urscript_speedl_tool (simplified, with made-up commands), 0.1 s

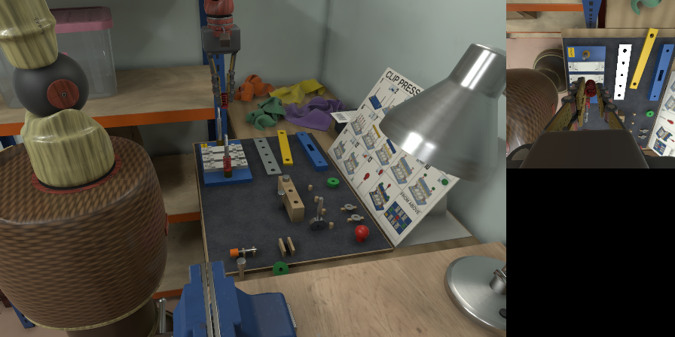R -78 381 946, 1 100 -1, 97 -1 23, 19. Camera 551, 0 55 84, 100 0 0

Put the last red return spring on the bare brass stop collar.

speedl(in_tool([0.156, -0.038, -0.006, 0.04, 0.00, 0.10]), a=5)
rq_move(235)
